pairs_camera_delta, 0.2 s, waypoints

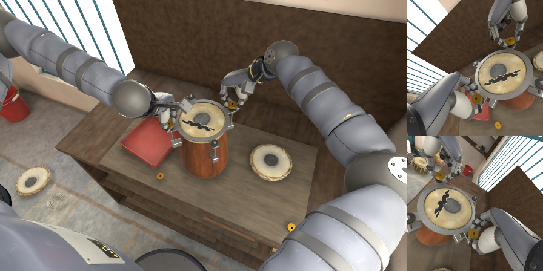R 90 -97 683, 4 60 80, -77 -49 41, 19, tips 15 30 124, 24 64 126, 5 64 125, -10 42 56, -22 42 51. L -101 -35 646, 4 60 80, -16 79 -59, 19, tips 15 -29 124, 24 -62 125, 6 -64 125, -10 -43 56, -22 -42 50. Base. Camera 789, -4 -60 -80

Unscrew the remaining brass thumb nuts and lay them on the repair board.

R: position x=-1 y=-1 z=-1 rotation rx=-1.0 ry=-15.5 rz=-21.5 grip=-15 thumb thumb_x=+1 thumb_y=+18 thumb_z=-6 index index_x=-2 index_y=-10 index_z=-3 middle middle_x=+0 middle_y=-7 middle_z=-3 ring ring_x=+0 ring_y=+2 ring_z=-1 little little_x=+0 little_y=+0 little_z=+0 | L: position x=-1 y=+0 z=+0 rotation rx=-1.2 ry=-16.0 rz=-20.5 grip=-14 thumb thumb_x=+2 thumb_y=-16 thumb_z=-4 index index_x=-1 index_y=+8 index_z=-3 middle middle_x=+0 middle_y=+8 middle_z=-3 ring ring_x=+0 ring_y=+0 ring_z=+0 little little_x=+1 little_y=+1 little_z=+0 | base forward=+0 left=+0 turn_left=+0.0
